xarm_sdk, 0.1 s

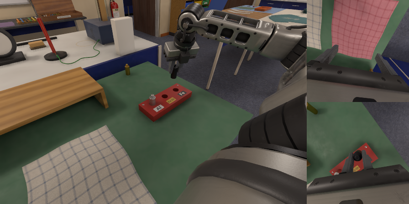R 419 -486 126, 31 -16 -94, -47 -88 0, 24. L 377 281 160, 0 0 -100, 0 100 0, 110. Base. Head -44 41. Camera 101 -59 404, 54 -52 -65, -69 -72 0
right.set_servo_cartesian([418.9, -485.8, 126.3, -179.9, -20.4, -28.2])
right.set_gripper_position(184)
left.set_servo_cartesian([376.9, 281.5, 159.6, -179.9, 0.0, -180.0])
left.set_gripper_position(850)
base.move(0.0, 0.0, 0.0)
head.move(-43.9, 40.9)

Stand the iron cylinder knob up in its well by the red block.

right.set_servo_cartesian([402.0, -487.6, 99.3, -180.0, -20.2, -28.2])
right.set_gripper_position(0)
left.set_servo_cartesian([377.0, 281.6, 159.5, -180.0, 0.0, -180.0])
base.move(-0.1, -0.1, 0.0)
head.move(-43.8, 40.9)
